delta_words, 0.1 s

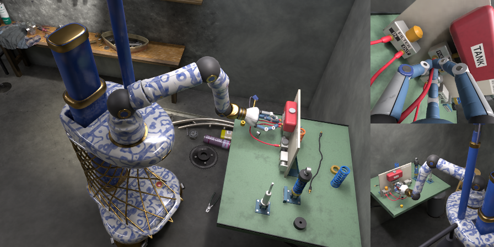R 415 1153 959, 97 20 -15, -3 -50 -87, 1, tips 0 -6 147, 7 3 145, -10 9 147. Base. Camera 1923, 0 77 64, 100 0 0

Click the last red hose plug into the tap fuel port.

R right 9 down 3 near 3 tipaway 0 open 27t500524484i473486478m530479475 B500500500
